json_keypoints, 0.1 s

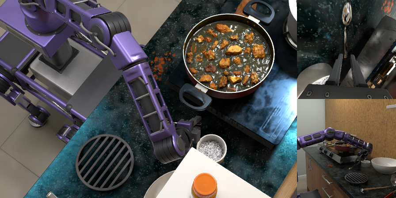R 647 -31 30, -6 65 -75, -39 68 62, 22. Camera 928 -499 1444, -29 29 -91, 81 58 -7
{"arm": {"points": [654.1, -109.8, 120.1, 655.5, -45.6, 16.6, 639.0, -16.9, 42.7]}}

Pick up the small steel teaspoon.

{"arm": {"points": [652.9, -106.6, 118.6, 654.2, -42.5, 15.1, 637.7, -13.8, 41.3]}}
